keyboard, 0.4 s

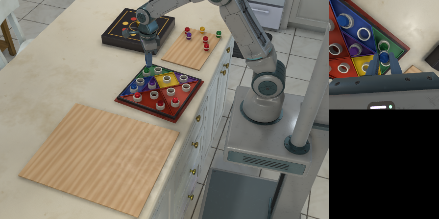R -67 1015 1342, -1 100 0, -26 0 97, 23. Base. Camera 1096, 0 69 72, 100 0 0

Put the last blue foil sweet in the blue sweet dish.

> a29 f8 s52 x3
